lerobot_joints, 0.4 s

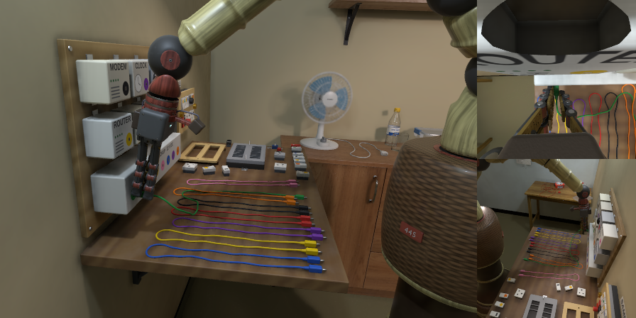R joints 14 43 21 64 -5 39 17, 792 -205 126, 20 -11 -97, -46 -89 1, 11. Torso joints 316. Base. Camera 859 452 405, -38 -87 -31, -92 38 4
{"j1.pos": 14.0, "j2.pos": 43.0, "j3.pos": 20.6, "j4.pos": 64.4, "j5.pos": -5.1, "j6.pos": 39.1, "j7.pos": 16.9, "grip.pos": 8, "t1.pos": 316.4, "forward.pos": 0.0, "left.pos": 0.0, "turn_left.pos": 0.0}

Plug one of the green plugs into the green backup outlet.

{"j1.pos": 14.0, "j2.pos": 43.0, "j3.pos": 20.6, "j4.pos": 64.5, "j5.pos": -4.6, "j6.pos": 39.8, "j7.pos": 16.5, "grip.pos": 19, "t1.pos": 316.3, "forward.pos": -0.3, "left.pos": 0.1, "turn_left.pos": 0.0}
